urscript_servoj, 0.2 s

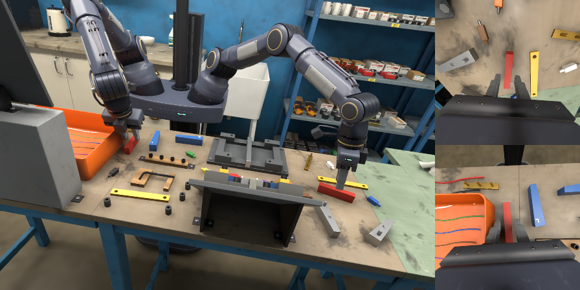R joints -12 57 11 80 -20 76 31, 445 -44 46, -40 -2 -91, -7 100 0, 31. L joints 33 52 -13 45 -10 65 36, 527 623 58, 4 13 -99, -96 30 0, 31. Torso joints 582. Base. Camera 1128 301 487, -85 -6 -52, -13 99 10
servoj([-0.2010, 0.9965, 0.1994, 1.3877, -0.3533, 1.3239, 0.5487]) # right
rq_move(184) # right
servoj([0.5675, 0.9039, -0.2351, 0.7786, -0.1727, 1.1284, 0.6270]) # left
rq_move(184) # left
set_torso([0.582])
set_base([0.000, 0.000, 0.0000])

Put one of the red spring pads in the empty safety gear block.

servoj([-0.1961, 1.0141, 0.1953, 1.3899, -0.3588, 1.3025, 0.5476]) # right
set_base([0.000, 0.000, -0.0001])
